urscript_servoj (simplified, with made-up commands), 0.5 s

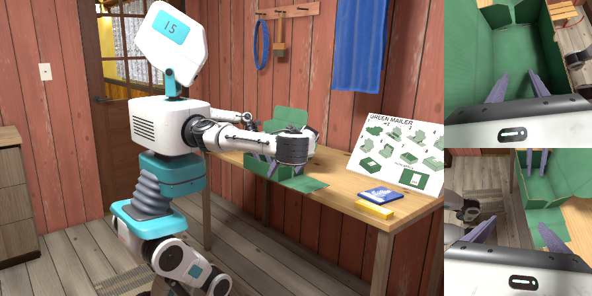R joints 113 83 -120 116 -62 51 -49, 424 -246 850, 24 60 -76, 94 -34 2, 116. L joints 83 20 -94 57 -59 63 -66, 583 12 779, -3 -59 -81, -100 5 0, 55. Torso joints 250. Base. Camera -591 -1115 1357, 60 75 -29, 78 -63 -1
right: servoj([1.9715, 1.4455, -2.0971, 2.0333, -1.0785, 0.8983, -0.8618])
right: rq_move(24)
left: servoj([1.4428, 0.3477, -1.6398, 0.9960, -1.0367, 1.0955, -1.1504])
left: rq_move(146)
set_torso([0.250])
set_base([0.000, 0.000, 0.0000])

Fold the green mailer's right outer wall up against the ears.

right: servoj([1.7526, 1.5453, -2.2453, 2.1829, -1.3408, 0.4018, -0.6650])
left: servoj([1.4201, 0.3291, -1.6562, 0.9741, -1.0523, 1.0841, -1.1569])
left: rq_move(145)
set_torso([0.249])
